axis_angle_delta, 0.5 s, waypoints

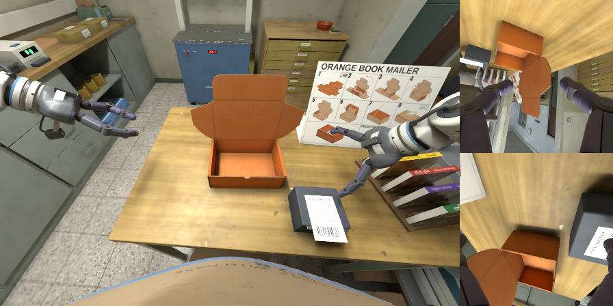R 356 -296 992, 31 29 -91, -95 12 -28, 126, tips 0 -94 133, 0 93 134. L 400 251 1091, 26 -72 -64, 89 44 -13, 62, tips 0 39 146, 0 -39 147. Base. Head 0 52. Camera 96 0 1360, 62 0 -79, 0 -100 0

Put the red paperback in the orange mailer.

right position: -1.1 -12.5 1.0; rotation: 0.36 -0.05 -0.93 33.3; thumb: 0.0 0.0 0.0; index: 0.0 0.0 0.0
left position: 0.0 -0.1 0.0; gripper: 6.2; thumb: 0.0 0.0 0.0
base: 0.0 0.0 0.0
